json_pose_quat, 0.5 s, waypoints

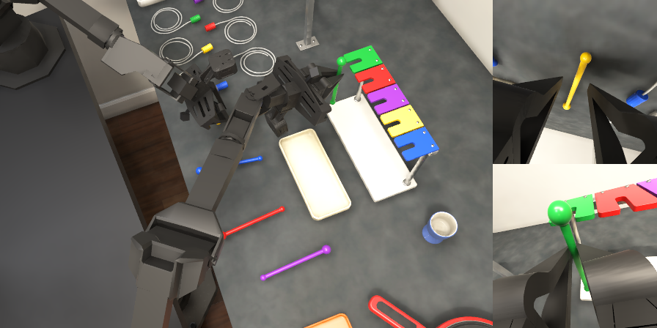R 651 -50 148, 95 7 -31, 7 -100 0, 7. L 439 56 38, 47 -11 -87, 12 99 -7, 31. Camera 311 -457 831, 13 42 -90, 89 -44 -8
{"right": {"position": [0.651, -0.050, 0.148], "rotation": [0.022, -0.809, -0.027, -0.587], "gripper": 0.007}, "left": {"position": [0.439, 0.056, 0.038], "rotation": [0.248, 0.048, 0.967, -0.046], "gripper": 0.031}}

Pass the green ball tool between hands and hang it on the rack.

{"right": {"position": [0.668, -0.053, 0.148], "rotation": [0.029, -0.809, -0.033, -0.587], "gripper": 0.000}, "left": {"position": [0.446, 0.056, 0.016], "rotation": [0.254, 0.047, 0.965, -0.046], "gripper": 0.030}}
